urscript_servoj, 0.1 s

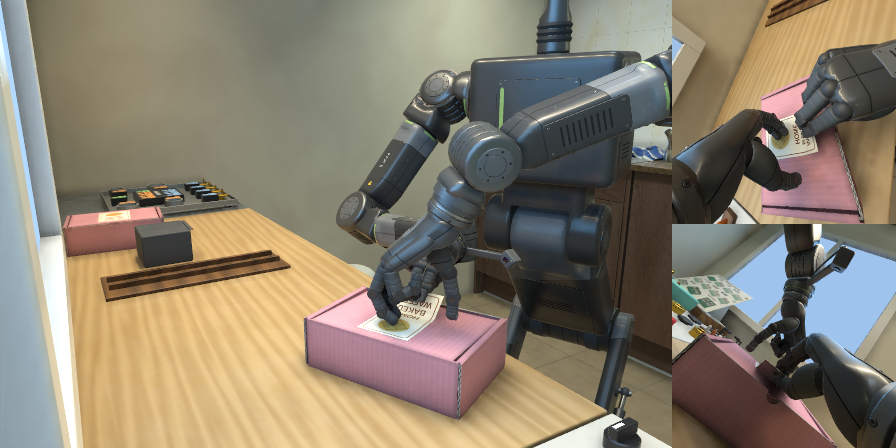R joints 33 23 -71 108 -53 -62 77, 504 1 935, 84 7 -54, 52 20 83, 0, tips 16 40 124, 24 52 126, 8 49 125, -10 43 56, -22 42 51. L joints 101 18 -118 72 -61 43 155, 549 34 933, -5 15 -99, -38 91 16, 61, tips 14 -7 125, 24 -83 125, 6 -84 125, -10 -40 66, -22 -39 59. Torso joints 317. Base. Camera 1127 376 1223, -74 -62 -24, -64 77 -3
servoj([0.5799, 0.3995, -1.2339, 1.8859, -0.9296, -1.0813, 1.3487]) # right
rq_move(255) # right
set_thumb([0.016, 0.040, 0.124]) # right
set_index([0.024, 0.052, 0.126]) # right
set_middle([0.008, 0.049, 0.125]) # right
set_ring([-0.010, 0.043, 0.056]) # right
set_little([-0.022, 0.042, 0.051]) # right
servoj([1.7628, 0.3184, -2.0561, 1.2627, -1.0605, 0.7591, 2.6968]) # left
rq_move(92) # left
set_thumb([0.014, -0.007, 0.125]) # left
set_index([0.024, -0.083, 0.125]) # left
set_middle([0.006, -0.084, 0.125]) # left
set_ring([-0.010, -0.040, 0.066]) # left
set_little([-0.022, -0.039, 0.059]) # left
set_torso([0.317])
set_base([0.000, 0.000, 0.0000])

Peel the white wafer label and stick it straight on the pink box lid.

servoj([0.5806, 0.4002, -1.2332, 1.8885, -0.9270, -1.0820, 1.3465]) # right
set_thumb([0.015, 0.061, 0.115]) # right
set_index([0.021, 0.043, 0.122]) # right
set_middle([0.005, 0.039, 0.120]) # right
set_ring([-0.010, 0.043, 0.055]) # right
set_little([-0.021, 0.041, 0.051]) # right
servoj([1.7527, 0.3106, -2.0643, 1.2531, -1.0627, 0.7660, 2.6958]) # left
rq_move(86) # left
set_thumb([0.015, -0.007, 0.125]) # left
set_index([0.024, -0.086, 0.125]) # left
set_middle([0.007, -0.085, 0.125]) # left
set_ring([-0.010, -0.040, 0.065]) # left
set_little([-0.021, -0.039, 0.059]) # left
set_base([0.000, 0.000, -0.0001])
